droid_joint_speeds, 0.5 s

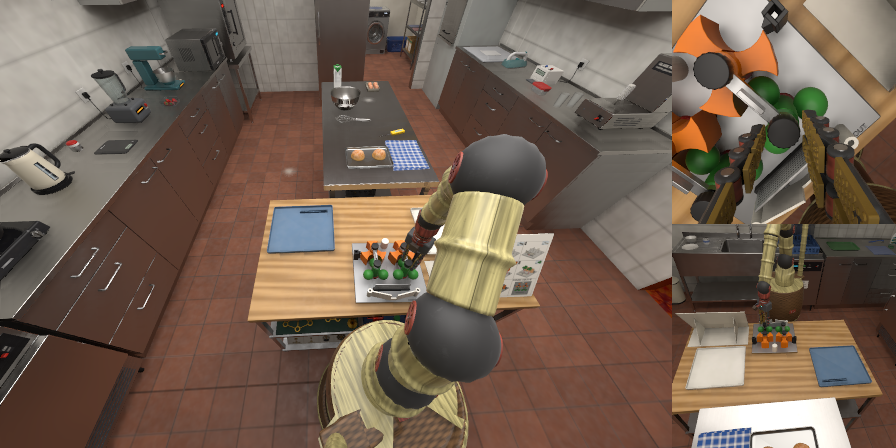R joints 46 6 39 107 -1 28 -157, 340 -318 965, -1 0 -100, -93 -36 1, 37. Torso joints 306. Base. Camera 44 156 1792, 57 -26 -78, -42 -91 0

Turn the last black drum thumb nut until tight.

[0.00, 0.00, 0.00, 0.00, 0.00, 0.00, -0.02, 1.00, 0.000, 0.000, 0.000, 0.000]
